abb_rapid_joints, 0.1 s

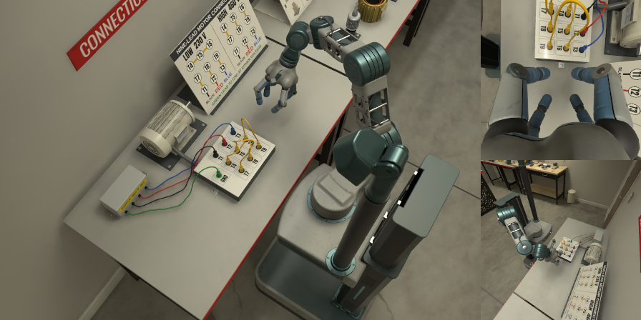R joints 103 -74 21 98 -50 57 55, 404 -182 172, 11 42 -90, 77 -61 -19, 60, tips 0 -40 158, 39 0 158, 0 40 158, -40 0 157. Torso joints 580. Base. Camera -76 613 1539, 29 -36 -89, -83 -55 -5
MoveAbsJ [103.4,-74.3,21.1,98.3,-50.4,56.8,55.4], vmax, fine, tool0;
g_MoveTo 60.2;
Set_thumb [0.0,-39.7,157.6];
Set_index [39.1,0.0,157.8];
Set_middle [0.0,39.5,157.6];
Set_ring [-39.8,0.0,157.3];
Set_torso [579.6];
Set_base [0.0,0.0,0.0];

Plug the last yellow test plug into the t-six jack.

Stop;
